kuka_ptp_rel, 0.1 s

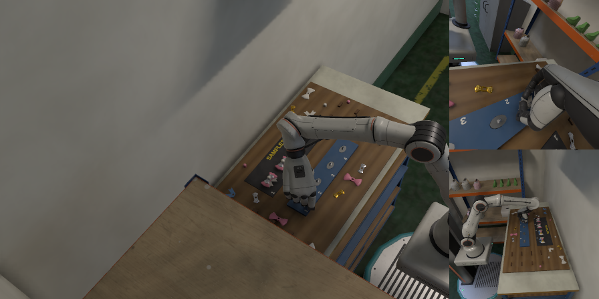R joints -15 27 80 -7 115 -155, 525 224 861, -6 -7 -100, -64 77 -1, 0, tips 25 52 155, 26 81 156, 9 64 89, -15 61 79, -31 60 72. Torso joints 318. Base. Camera 72 996 2332, 45 -42 -79, -78 -62 -12

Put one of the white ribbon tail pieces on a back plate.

PTP_REL {A1 0.02, A2 -0.04, A3 -0.09, A4 -0.10, A5 0.18, A6 -0.05}
SET_thumb({thumb_x 0.0, thumb_y -3.0, thumb_z 1.0})
SET_index({index_x 0.1, index_y 3.0, index_z 1.0})
